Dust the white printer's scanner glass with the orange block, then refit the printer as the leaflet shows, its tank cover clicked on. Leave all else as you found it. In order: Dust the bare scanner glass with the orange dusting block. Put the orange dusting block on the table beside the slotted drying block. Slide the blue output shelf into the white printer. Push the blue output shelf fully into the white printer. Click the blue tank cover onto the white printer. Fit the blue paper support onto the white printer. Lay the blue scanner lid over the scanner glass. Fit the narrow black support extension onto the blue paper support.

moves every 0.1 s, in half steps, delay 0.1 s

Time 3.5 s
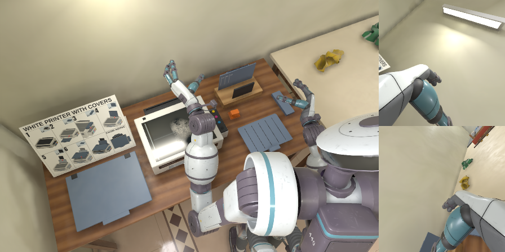C562 R618761430430506571572512569119t521486652i530630654m506630655e673812280 L498725432516511598591537482119t521513652i530370654m506370654e516809289

hold
R500502500 L500502500
Re501492494 Le507494493
R500502500e499484490 L500504500e511488489
Re500476486 Le516482484
Re498472482 Le521478480
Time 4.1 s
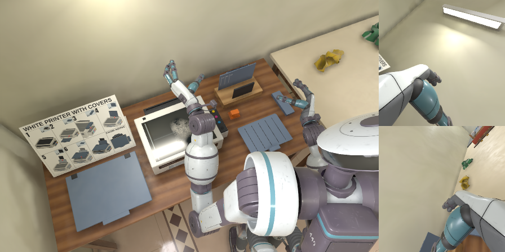C562 R618761430430506571572511569119t521486652i530630654m506630655e673811279 L498725432516511598591537482119t521513652i530370654m506370654e517807288

R500504500e498464480 Le525472479
Re497460477 L500504500e529468475
R500504498e497454475 L500504500e531462474
R500504498e495452475 Le534460472
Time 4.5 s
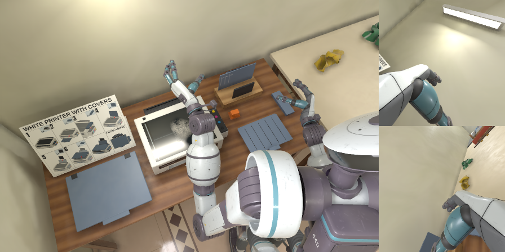C562 R618762431430506572572511569119t521486652i530630654m506630655e673804275 L498725432516511598591537482119t521513652i530370654m506370654e522802284

Re493450477 Le533458474
R500504500498500500500e493452479 L500504500e533458476
Re492452481 Le533458478
Re492452481 L500504500498500500500e533458480
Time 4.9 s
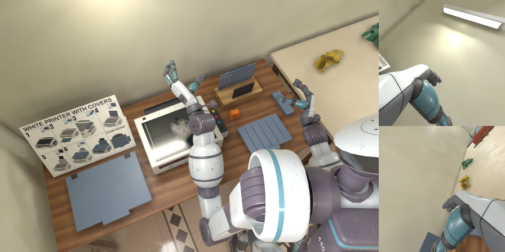C562 R618762430430505571572512569119t521486652i530630654m506630655e671794271 L498726432516510598591537482119t521513652i530370654m506370654e529793279

R500502498e492454483 L500502498e530458482
Re492460485 L500500498e526462485
Re491468489 Le522468489
R500500500e493474493 L500500500e515476492
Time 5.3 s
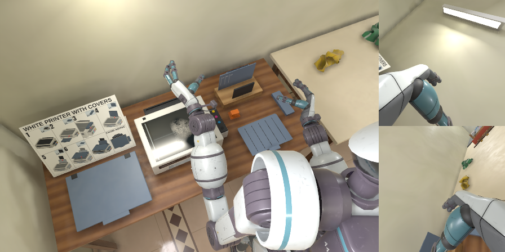C562 R618762430430506571572512569119t521486652i530630654m506630655e670785267 L498726432515511598591537482119t521513652i530370654m506370654e535785275

R500498500500500500500e497480496 L500498502500500500500e511482495
R500496502e498488500 L500496500e506488497
Re500494500 Le502494498
L500498500
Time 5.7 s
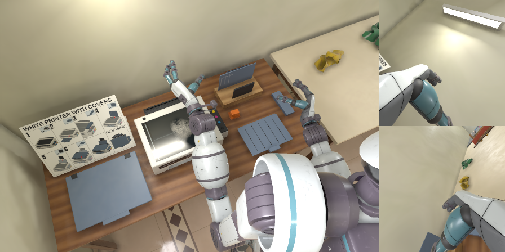C562 R618762430430506572572512569119t521486652i530630654m506630655e668781266 L498726432516511598591537482119t521513652i530370654m506370654e538781274

hold
hold
hold
hold
